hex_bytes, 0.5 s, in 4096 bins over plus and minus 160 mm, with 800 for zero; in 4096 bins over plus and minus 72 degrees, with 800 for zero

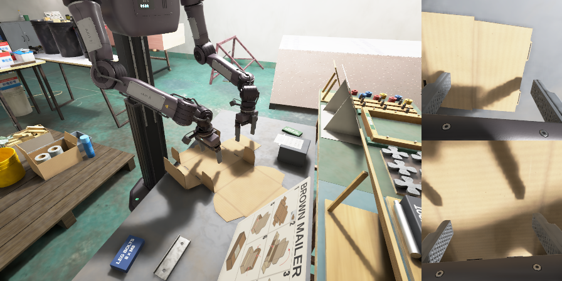R 0 562 724, 17 97 15, -66 0 75, 99. L 169 560 872, 0 100 -9, 75 6 65, 100. Base. Camera 605, 0 56 83, 100 0 0

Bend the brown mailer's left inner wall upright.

7FF7EA80B8008008001987EF7F481680080080016A800800800
